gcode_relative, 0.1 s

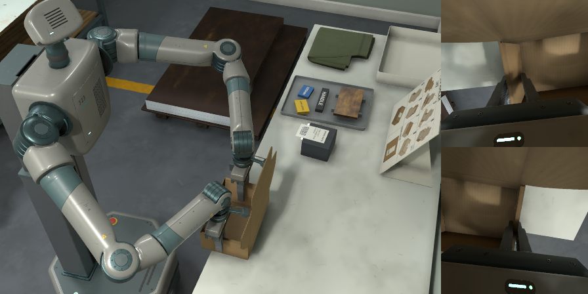R 590 -184 840, 0 0 -100, -7 -100 0, 9. L 612 55 838, 0 0 -100, -7 -100 0, 38. Base. Camera 897 -1121 2290, -21 68 -71, 97 26 -4

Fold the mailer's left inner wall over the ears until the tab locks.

T1 G91 G1 X0.0 Y0.0 Z0.0 A0.0 B0.0 C0.0 S6.3
T2 G91 G1 X-0.4 Y2.0 Z-0.7 A0.0 B0.0 C0.0 S32.2
